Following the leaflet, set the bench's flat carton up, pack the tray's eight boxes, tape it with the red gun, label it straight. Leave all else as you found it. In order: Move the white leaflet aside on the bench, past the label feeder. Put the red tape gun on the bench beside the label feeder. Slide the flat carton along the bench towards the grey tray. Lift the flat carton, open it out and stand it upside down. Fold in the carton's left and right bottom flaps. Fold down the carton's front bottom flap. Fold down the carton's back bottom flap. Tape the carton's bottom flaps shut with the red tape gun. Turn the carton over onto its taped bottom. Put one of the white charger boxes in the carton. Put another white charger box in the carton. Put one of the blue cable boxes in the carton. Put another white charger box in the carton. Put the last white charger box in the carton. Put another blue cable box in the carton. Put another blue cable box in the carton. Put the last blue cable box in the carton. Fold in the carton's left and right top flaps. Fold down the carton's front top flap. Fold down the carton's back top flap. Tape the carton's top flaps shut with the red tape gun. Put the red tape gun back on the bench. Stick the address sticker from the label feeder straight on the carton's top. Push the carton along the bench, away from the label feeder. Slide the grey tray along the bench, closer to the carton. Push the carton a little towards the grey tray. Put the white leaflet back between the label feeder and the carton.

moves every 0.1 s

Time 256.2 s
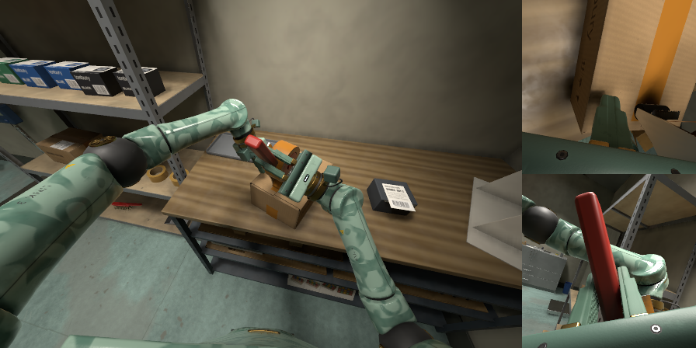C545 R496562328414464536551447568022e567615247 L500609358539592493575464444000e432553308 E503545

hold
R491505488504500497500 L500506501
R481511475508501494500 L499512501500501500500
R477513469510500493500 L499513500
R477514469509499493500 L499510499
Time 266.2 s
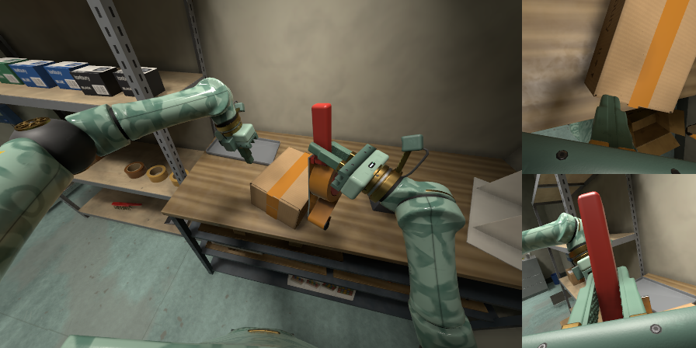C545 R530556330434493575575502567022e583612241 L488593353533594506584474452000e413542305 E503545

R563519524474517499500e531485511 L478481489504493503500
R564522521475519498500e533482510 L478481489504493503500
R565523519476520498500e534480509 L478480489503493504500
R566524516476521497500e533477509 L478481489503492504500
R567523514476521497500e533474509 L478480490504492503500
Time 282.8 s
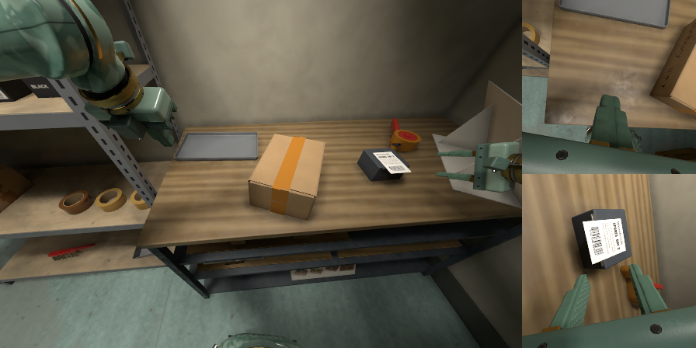C545 R629587344473560576488420559048e635556230 L448556327502591542600500495000e380517277 E503545

R497505487500485492500
R498503493500492496500
hold
hold
hold
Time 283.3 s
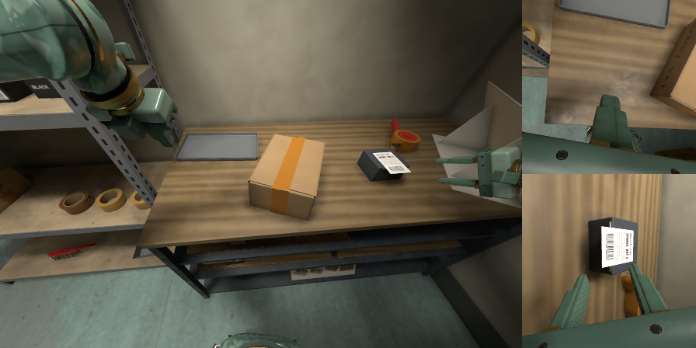C545 R628589340467561572474421555048e635557229 L448557327502591542600500495000e380517277 E503545

R498507505507499503500
R496516512515498507500
R496524518521499511500
R497526521524499512500
R495522522521500510500
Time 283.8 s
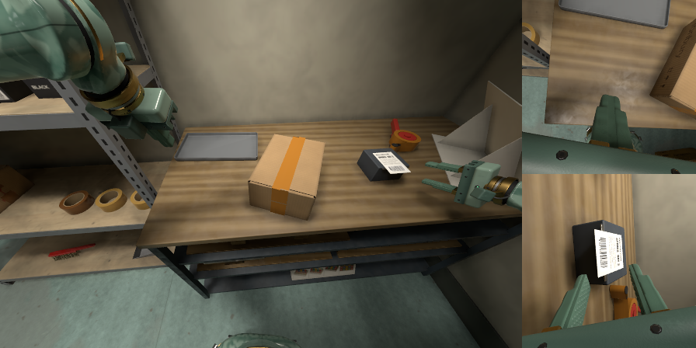C545 R626598347458535584485406531048e625579232 L448557327502591542600500495000e380517277 E503545

R492516521515500506500
R491509519508500503500
R491505516504501502500
R494503513502501501500
R496502509502500501500
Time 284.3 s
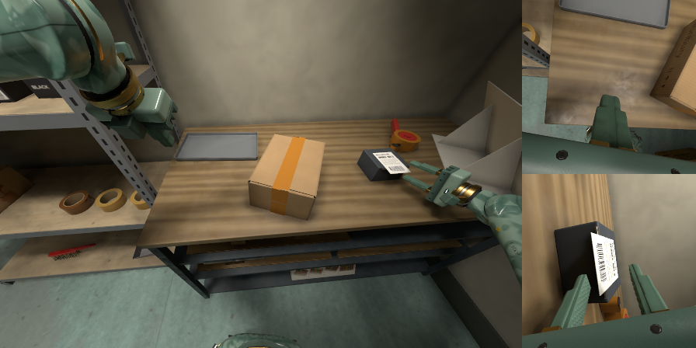C545 R622603357457518588492402516048e615590242 L448557327502591542600500495000e380517277 E503545

R498501504
hold
hold
hold
R500499500
R500499500500500500460
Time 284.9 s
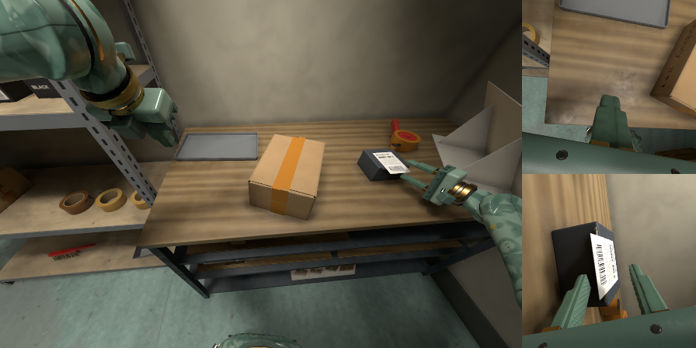C545 R621603358456517588492401515048e614590244 L448557327502591542600500495000e380517277 E503545

R500499500500500500460
R500499499500500500472
hold
hold
hold
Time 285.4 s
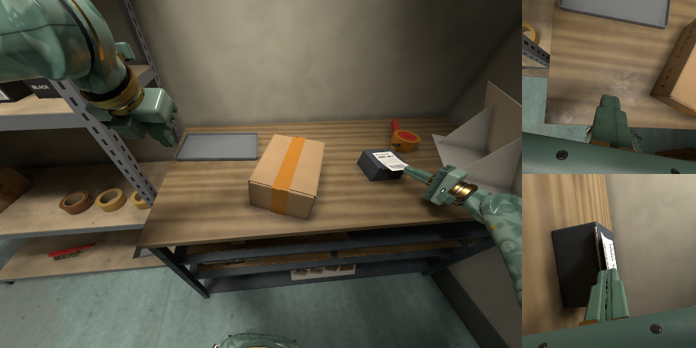C545 R621603358457517588493401515000e614590244 L448557327502591542600500495000e380517277 E503545

hold
hold
R500498500
R500493500
R500488500
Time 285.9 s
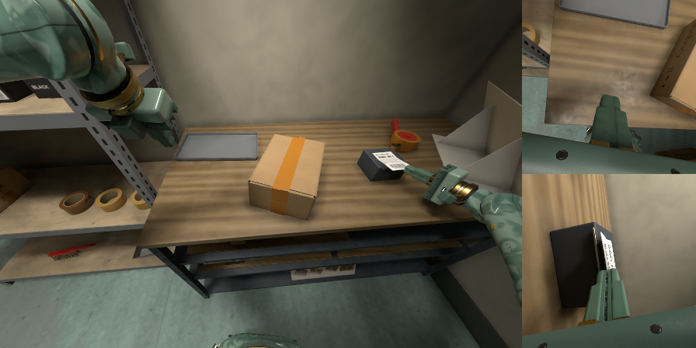C545 R622602358457517588493401515000e615590243 L448557327502591542600500495000e380517277 E503545

R500483499
R501477496e512490491
R504469491
R506464486
R507461483500500500500
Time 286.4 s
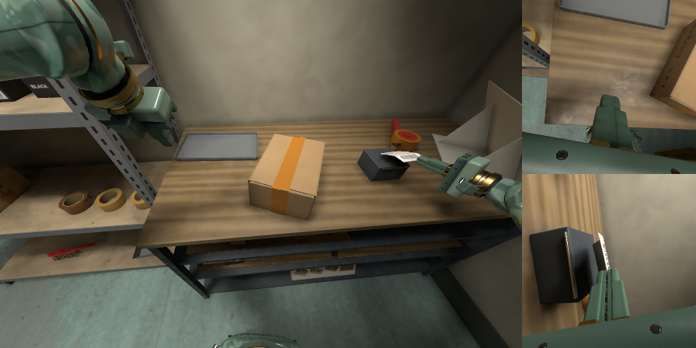C545 R623588354457517589492402516000e621584238 L448556327502591542600500495000e380517277 E503545

R506464484
R505472488
R503483492
hold
R500498499
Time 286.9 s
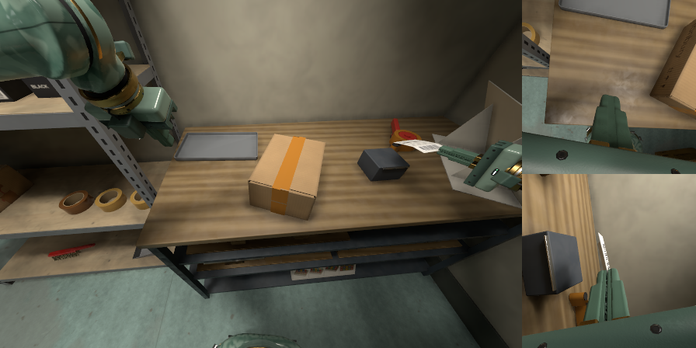C545 R626576349457517589492402516000e626578233 L448556327502591542600500495000e380517277 E503545

hold
hold
R484498501499502501500e504494493 L510501506501505499500
R466496503497504501500 L520503514502511498500
R450496504495506501500 L529504520503515498500
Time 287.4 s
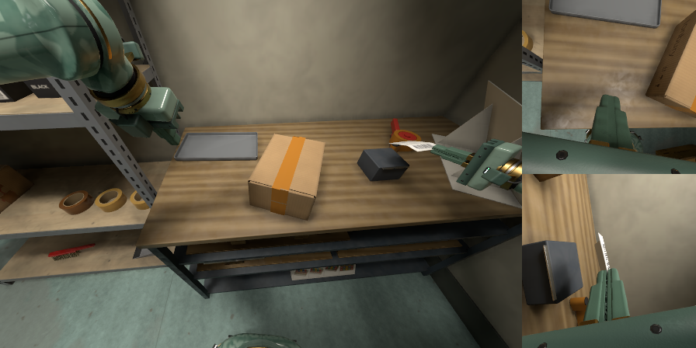C545 R619576350459519589494402518000e628576230 L452557330507590542599499487000e382518280 E503545

R442495505495507502500 L534505524504518497500
R446495503496506503500 L532504522504517497500
R454495500497504503500e503490507 L527504518504514497500
R460495500497504502500e490525511 L524503515504512497500
R457496503497506502500 L526503517504514497500
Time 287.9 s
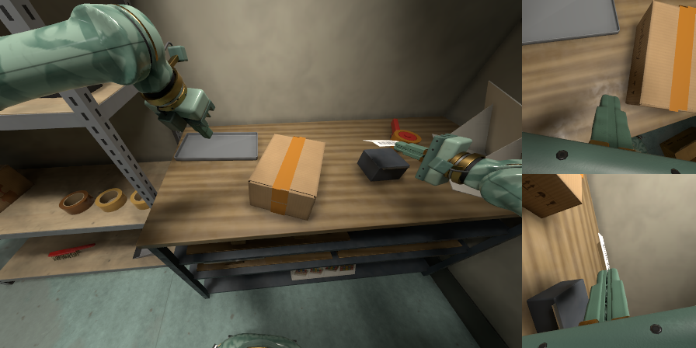C545 R593574351467525591499404526000e631568232 L467560340522587544592496461000e389524289 E503545

R447494505496507502500 L532504522504517497500
R439493506495509503500 L538505525504520497500
R436492505495509503500e454540548 L539506526505521496500
R435493505495509503500e447533552 L540505526505521496500
R435493505494509503500e442525552 L539505525505521496500
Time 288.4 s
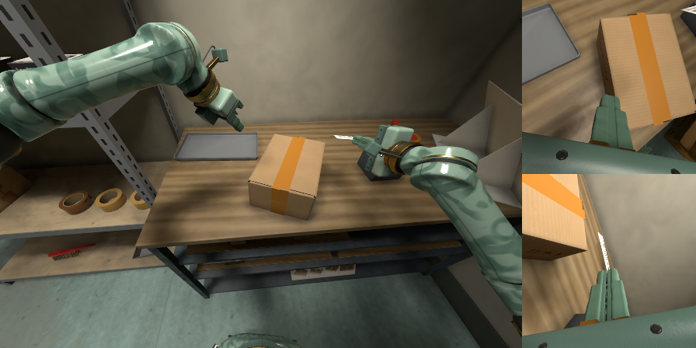C545 R561570354479532592508406534000e610591254 L486562353541583538572495431000e401532298 E503545

R435494504494508503500e436517550 L540505525505521496500
R434494504494508503500 L540505525505521496500
R434494504494508503500 L539505525505521496500
R434493504494508502500 L539505525506520496500
R440494503495508502500 L535505522505518496500
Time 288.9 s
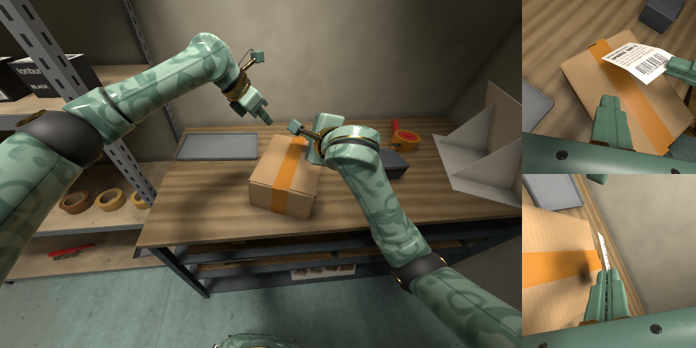C545 R526567357491542590518411543000e573596276 L507565366559577524541497409000e422540306 E503545

R453495502496506502500 L528504517504515497500
R469497501498504501500 L519502511503510498500
R486498500
hold
hold
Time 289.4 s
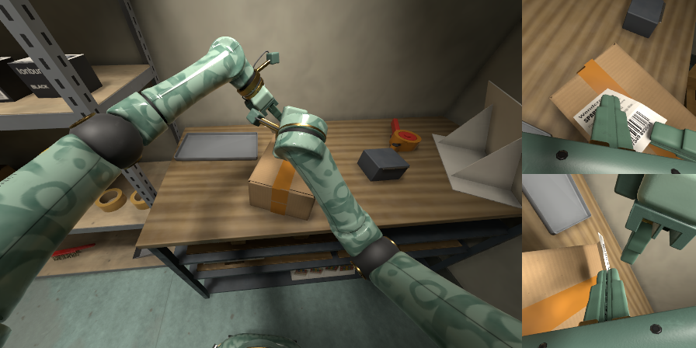C545 R511565357496545589522413545000e556593280 L515567372564575517526500403000e435542308 E503545

R500507495 L501504499
R499515491 L501509499
R499521491499499501500 L501513499
R498524493498499501500 L501514499
R499523493496500500500 L502516499
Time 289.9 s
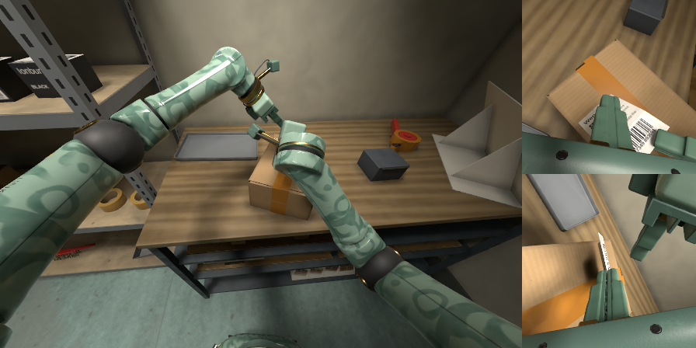C545 R511574354495546589522414546000e559598276 L516572371564575518526500404000e435545308 E503545

R498520493494499500500 L502517499
R497518492492498501500 L502517499
R497517493490499501500 L501516499
R498514494489499501500 L501513499
R499509496490498501500 L501509499
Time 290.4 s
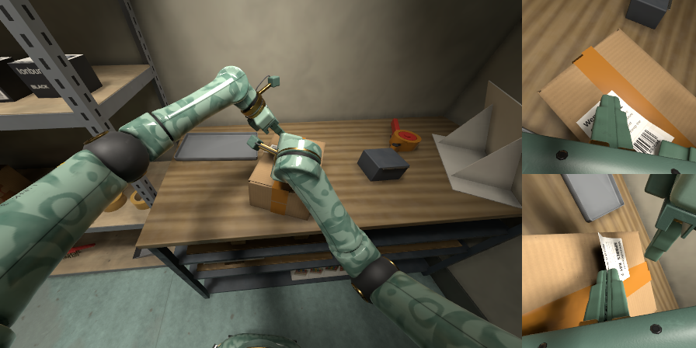C545 R510583351493559581522422559000e556601273 L517580371564575518526500404000e435550307 E503545

R500504498494499501500 L501505499
hold
R500500499
hold
hold
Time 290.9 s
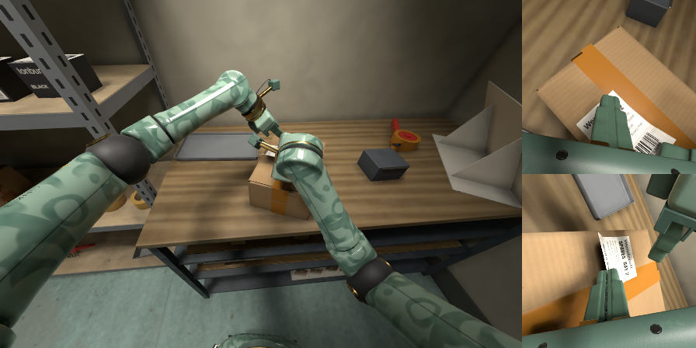C545 R510585350491563577522426563000e554601272 L517582371564575518526500404000e435551307 E503545

L500505500
L500511500
L500518499
L500520499
L500518500
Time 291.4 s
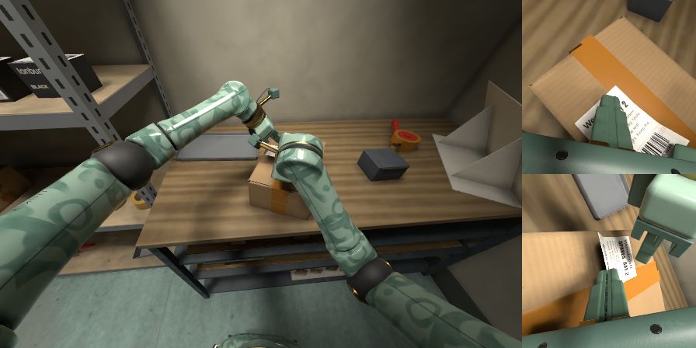C545 R510585350491563577522426563000e554600272 L517589371564575517526500404000e435555306 E503545

L500514499
L500509499
L500505499
L500503500
L500503500
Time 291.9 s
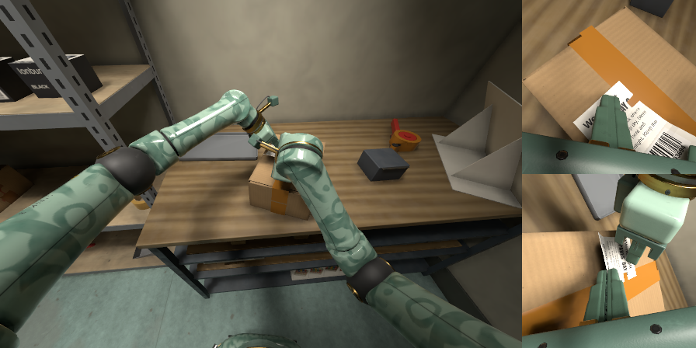C545 R510585351491563577522426563000e554601273 L517593371565574518526500404000e435557306 E503545

hold
hold
R500499500500500500516 L500504500
R500499498
R499497492 L500505500
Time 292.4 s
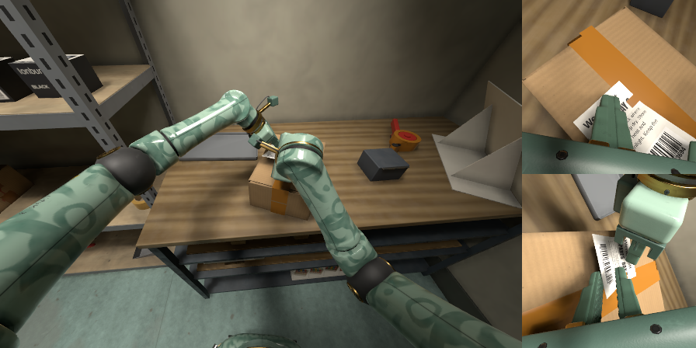C545 R510584350491563577522425563016e554601273 L517593371565574518526500404000e435557306 E503545

R498495485
R497493478
R499490474e486506489
R512484476e487505491
R526480482e488503493 L500503500e499498501
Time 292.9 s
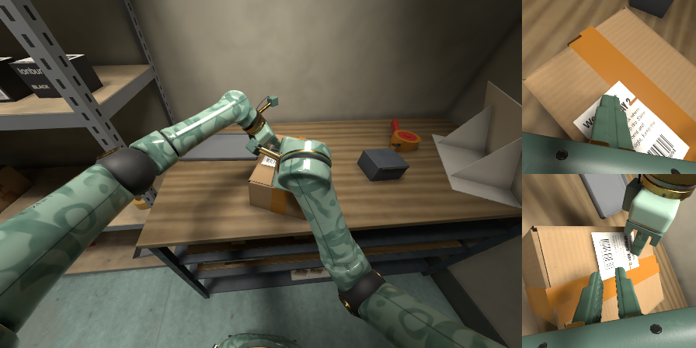C545 R509581340491562578522425563016e548604268 L517593371565574518526500404000e435557306 E503545

R527482488e489501495 L500496500e498494501
R521486492e490499498 L499489497e495492501
R512492496e494499499 L494489483
Re497499500 L489498469
L491509475
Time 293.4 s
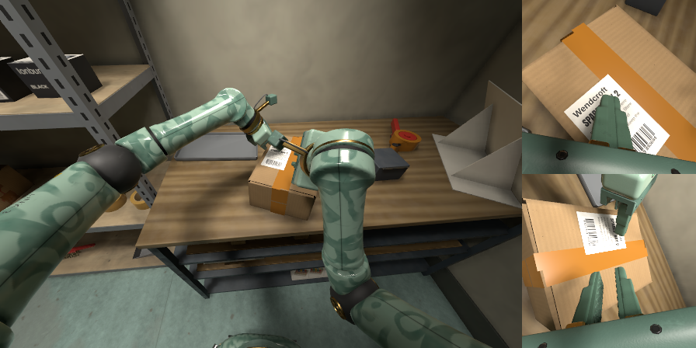C545 R520573335491563577522426563016e545604266 L515590365564574518527500404000e427556305 E503545

L496513490
R501500500 L500510498
L501503499
L501496499
L500489497
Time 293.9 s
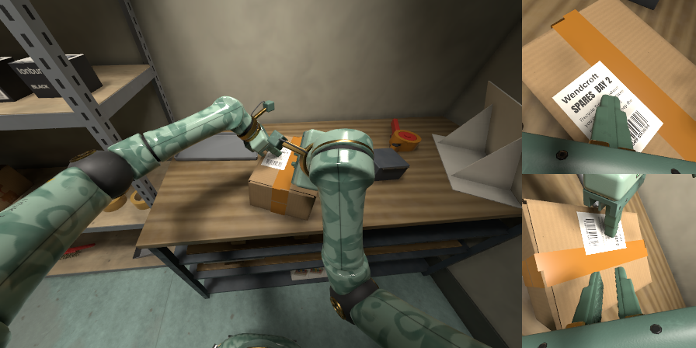C545 R520574335491563577522425563016e545604266 L514592362564574518527500404000e424558304 E503545

L495490483
L489499469
L490509475
L496512490
L501510499
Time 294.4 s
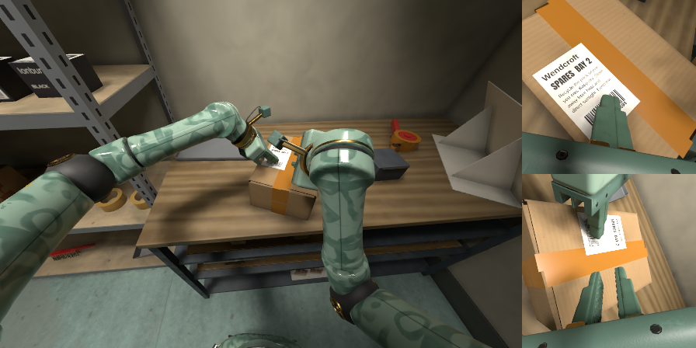C545 R520573335491563577522425563016e545604266 L511593353565574518527500404000e416559302 E503545

hold
hold
hold
hold
L501496499
L502488502
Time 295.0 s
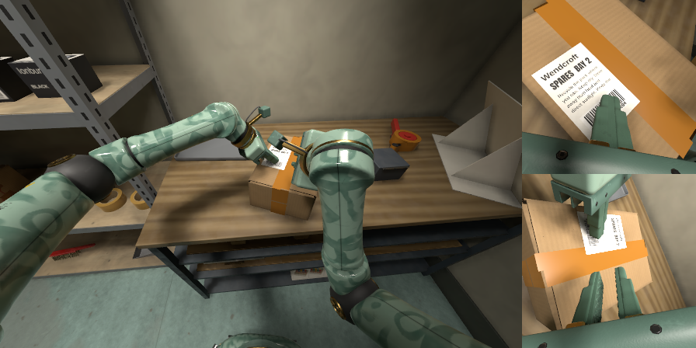C545 R520574335491563577522426563016e545604266 L511591353564574518526500404000e416559302 E503545

L507485517
L511491532
L515500541
L515507540
L509511525
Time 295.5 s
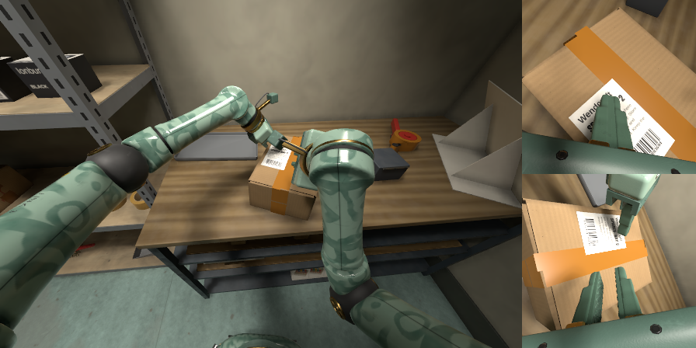C545 R520574335491563577522426563016e544604266 L517591370564575516526499403000e432555306 E503545

L503513509
L499509501
hold
hold
hold
hold
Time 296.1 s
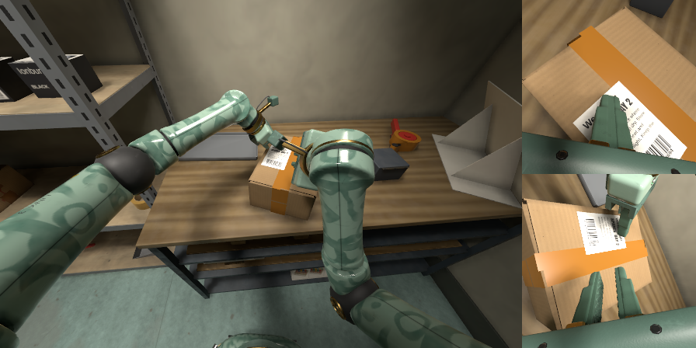C545 R520574335491563577522425563016e545604266 L517593371565574518526500404000e435557306 E503545

hold
R499500501500499500500
R498500504500496500500e513498506
R497501507501494499500e525497510
R498502508501492499500e535495512
R499504508500490500500e542492514
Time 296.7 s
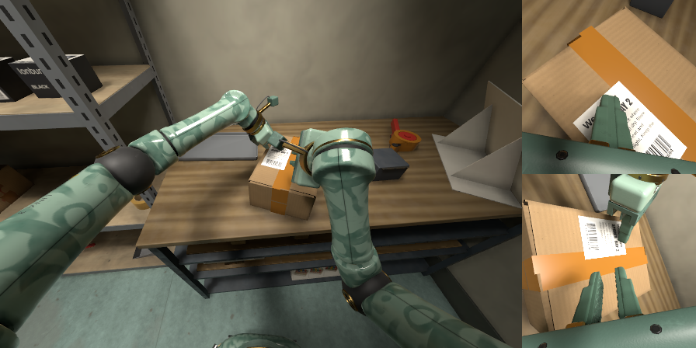C545 R519574338486562577517425564016e554603270 L517593371565574518526500404000e435557306 E503545

R502506508498489500500e550488515
R507508507496489500500e556482514
R513509505493490501500e561476511
R521510503491492502500e564470507
R528509500488494503500e565465502
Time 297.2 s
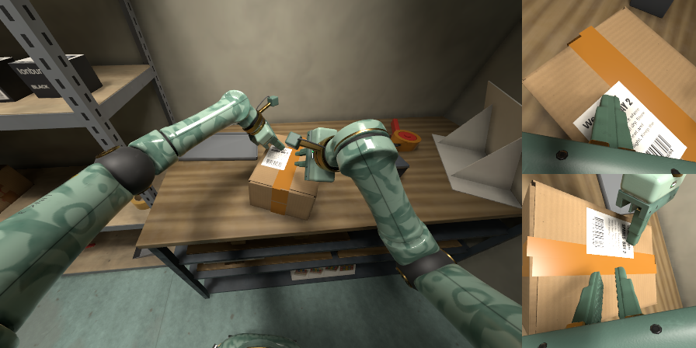C545 R524579341473568568505431572016e583592276 L517593371565574518526500404000e435557306 E503545

R534505497487497505500e562462497
R539501495486501507500e559459491
R541497493486504508500e554459486
R540492492487506509500e547460482
R536489491488507510500e539463480
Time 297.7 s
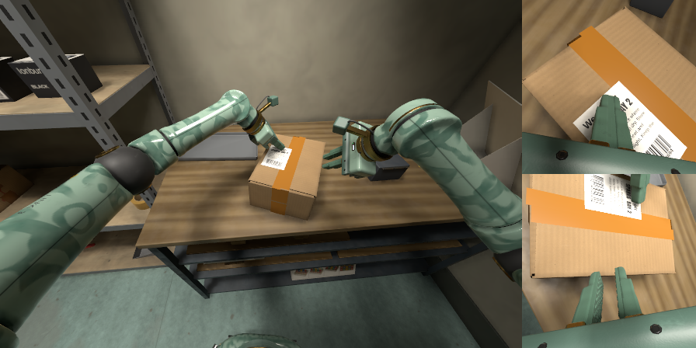C545 R541579339466578553513448585016e612572271 L517593371565574518526500404000e435557306 E503545

R532487492490508510500e531468479
R526487493492507508500e524475481
R520489494494506507500e517481485
R513492496496504505500e511489489
Re505494495
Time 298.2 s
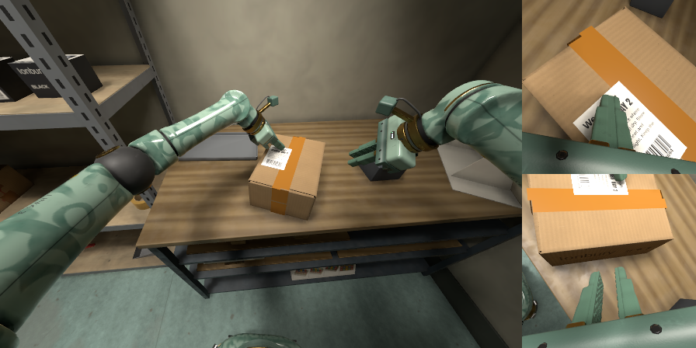C545 R556573335460580545531465588016e623560262 L517593371565574518526500404000e435557306 E503545

hold
R500500500
hold
hold
R498508505500500500540 L497489499500501501500
R497518509500500500540 L493476498502503503500
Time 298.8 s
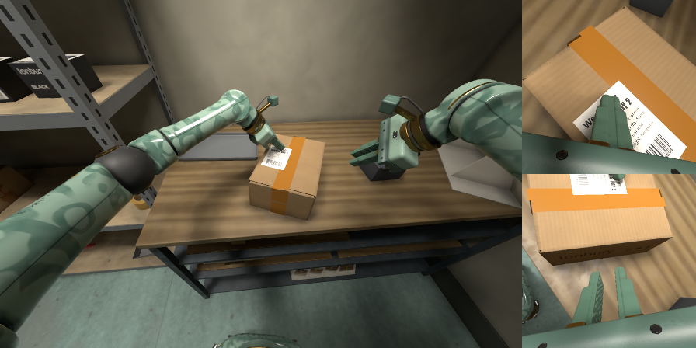C545 R556573335460580545531466589016e623560262 L517593371565574518526500404000e435556306 E503545

R495526513500500500540 L481476496507511507500
R495531515500500500528 L469487493512518512500
R494534515 L463496493514521514500e476491499
R494536512 L462502493515522515500e474493497
R494537508 L462508492515523515500
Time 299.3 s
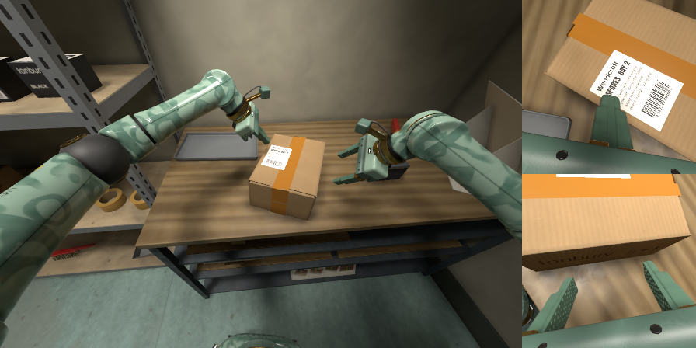C545 R553590343459580544531467589079e619569264 L502585368554583516495523403000e424550306 E503545

R494537505 L464515492514522514500
R494537503 L476534494510515510500
R493535502 L491551496505508505500
R491524503 L504554496
R489512504 L511544496
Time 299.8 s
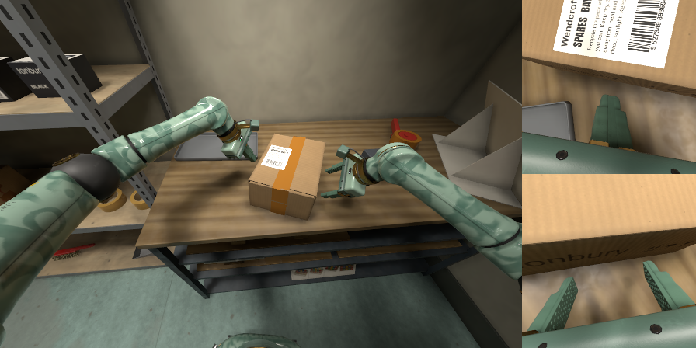C545 R549608345459580545532466589079e614578262 L492604365546587517468534411000e418560302 E503545

R490504503 L512526495
R492500502 L510509495
L505500497
hold
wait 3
L501499500
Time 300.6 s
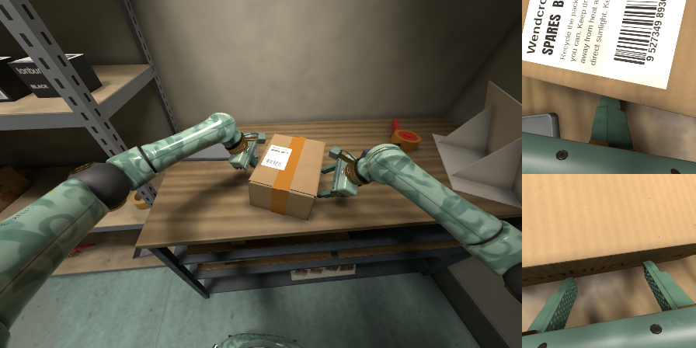C545 R546609346460580545532466589079e612579264 L496611364546587518469534411000e421563302 E503545

hold
hold
hold
R499500500 L501500499
R497500500 L502500499
R496499501 L503500498
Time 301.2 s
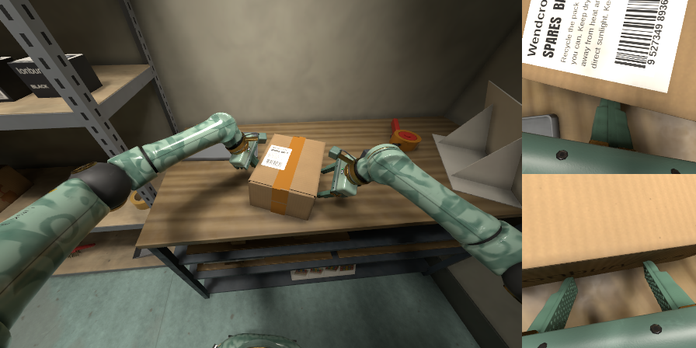C545 R546610347460580545532466589079e612579265 L497611364545587518469534411000e421563302 E503545

R496499501 L504499498
R495499501 L505499497
R495499500
hold
R496499500 L505499498
L504499498
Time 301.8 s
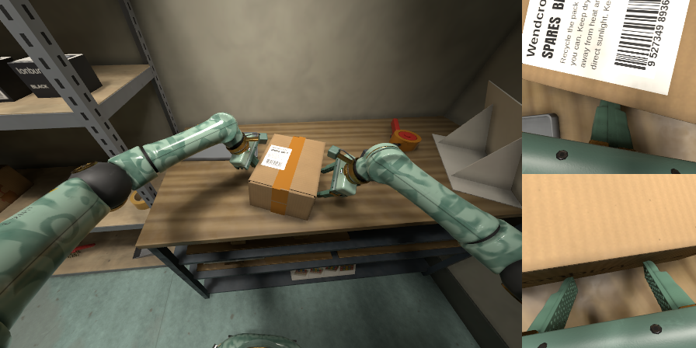C545 R546609347461580545532466589079e611579265 L497611364544588518469534411000e422563302 E503545

hold
hold
R495500498501498501500 L503499494500500499500
R495500496501496501500 L502499488500497499500
R492499493500493501500 L497499481499495499500
R486499492500491501500 L491499475499493499500
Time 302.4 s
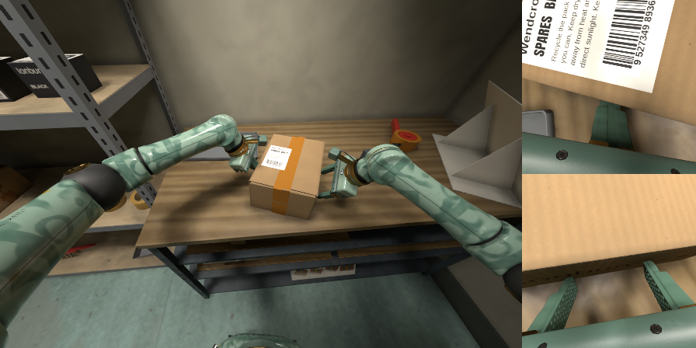C545 R545610345459580543528466590079e612579264 L496611360543588520473534410000e417564301 E503545

R479499493500489501500 L485500473500491499500
R474499495500488501500 L478500475500490498500
R471499497500489501500 L475499478499491498500
R470500499500490501500 L472500482499493499500
R470500500500491501500 L471500485499493499500
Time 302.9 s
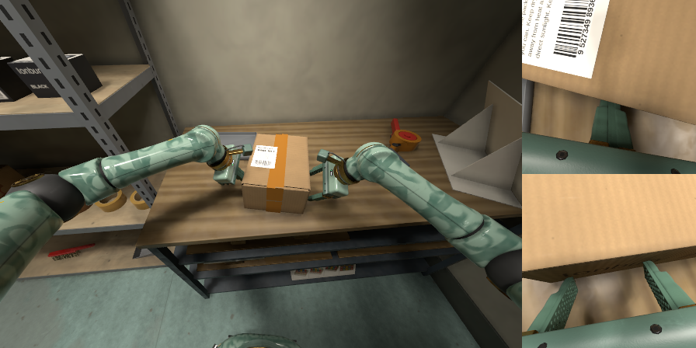C545 R534610343452580535512466593079e607580269 L483611349540588528488535407000e400564294 E503545

R470499500500492501500 L470500487499494499500
R471499500500494501500 L469499489499495499500
R471499500501494500500 L468499491500495499500
R471500501501495500500 L467499493500496500500
R472500501500496500500 L467500494499496500500
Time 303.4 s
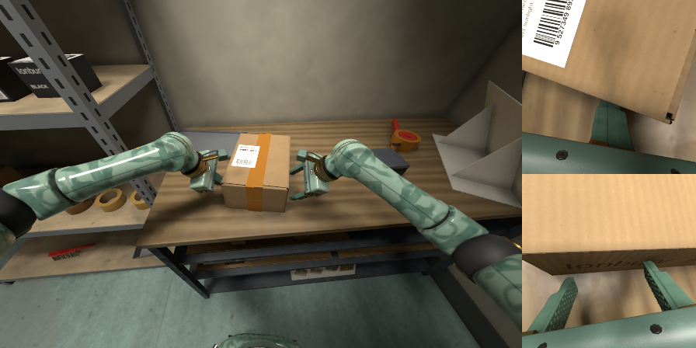C545 R520609344448580531502466594079e598582276 L466611344538587531498535406000e387562285 E503545

R472500501500496500500 L467500495499497500500
R473500501500497500500 L466500496500498500500
R472499501500497500500 L466500498500498500500
R473499500 L466500498500498500500
R473500501 L466500498
